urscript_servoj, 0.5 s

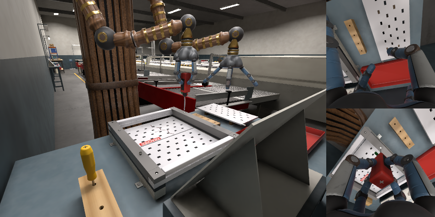R joints -49 19 -7 87 2 -104 57, 431 242 281, 1 0 -100, 100 -1 1, 35, tips 0 -28 177, 30 -2 178, 2 27 178, -25 -2 178. L joints 34 8 -2 95 0 -103 -92, 518 519 239, 0 0 -100, -50 87 0, 54, tips 0 37 179, 144 0 159, 0 -37 179, -146 0 158. Torso joints 731. Base. Camera 1063 -339 420, -78 53 -33, 56 83 0
servoj([-0.8495, 0.3237, -0.1288, 1.5136, 0.0352, -1.8236, 0.9879]) # right
rq_move(209) # right
set_thumb([0.000, -0.028, 0.177]) # right
set_index([0.030, -0.002, 0.178]) # right
set_middle([0.002, 0.027, 0.178]) # right
set_ring([-0.025, -0.002, 0.178]) # right
servoj([0.5932, 0.1391, -0.0316, 1.6594, 0.0044, -1.7980, -1.6109]) # left
rq_move(184) # left
set_thumb([0.000, 0.037, 0.179]) # left
set_index([0.144, 0.000, 0.159]) # left
set_middle([0.000, -0.037, 0.179]) # left
set_ring([-0.146, 0.000, 0.158]) # left
set_torso([0.731])
set_base([0.000, 0.000, 0.0000])

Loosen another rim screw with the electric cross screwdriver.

servoj([-0.8556, 0.3230, -0.1316, 1.4959, 0.0358, -1.8045, 0.9961]) # right
rq_move(228) # right
set_thumb([0.002, -0.006, 0.165]) # right
set_index([-0.002, 0.000, 0.159]) # right
set_middle([-0.002, -0.005, 0.159]) # right
set_ring([0.006, 0.000, 0.158]) # right
set_index([0.147, 0.000, 0.156]) # left
set_ring([-0.146, 0.000, 0.157]) # left
set_base([0.000, 0.000, 0.0001])
